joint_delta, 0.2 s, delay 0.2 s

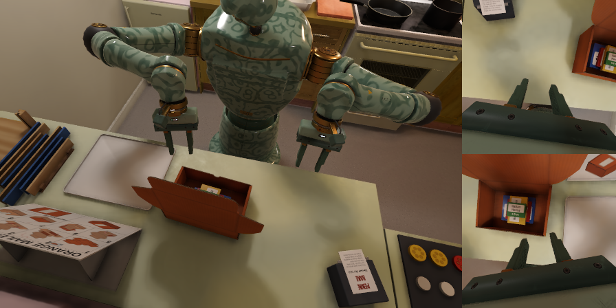R joints 134 36 -93 109 122 -96 84, 586 -107 163, 32 14 -94, 34 -94 -3, 44. L joints 123 62 -76 129 129 -119 106, 524 252 161, 36 -1 -93, 0 -100 1, 44. Torso joints 98. Base. Camera 928 124 711, -56 -13 -82, -28 96 4

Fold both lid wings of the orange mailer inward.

R473510559396527484292500 L464409564354479524268501 B500500500
